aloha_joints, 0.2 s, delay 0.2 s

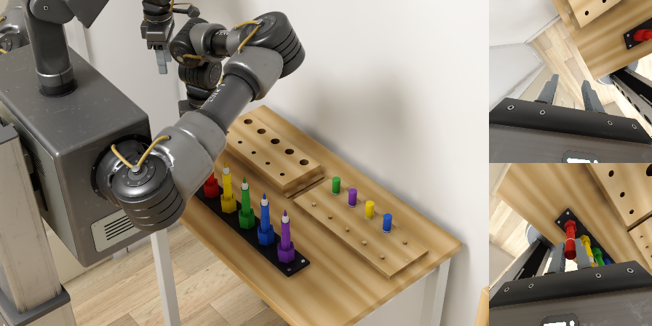R joints 106 -13 -105 100 -68 12 142, 395 79 154, 0 0 -100, 88 -48 0, 19. L joints 123 48 -120 121 -75 16 117, 450 336 231, 1 0 -100, -68 -73 0, 45. Torso joints 720. Base. Camera -373 -1194 1316, 44 64 -64, 80 -59 -5
[2.150, 0.839, -2.092, 2.116, -1.308, 0.279, 2.037, 0.41, 1.844, -0.226, -1.841, 1.744, -1.194, 0.203, 2.470, 0.17, 0.720, 0.000, 0.000, 0.000]

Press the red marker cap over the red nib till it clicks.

[2.150, 0.839, -2.092, 2.117, -1.308, 0.278, 2.038, 0.41, 1.820, -0.229, -1.858, 1.741, -1.187, 0.181, 2.467, 0.08, 0.720, 0.000, 0.000, 0.000]
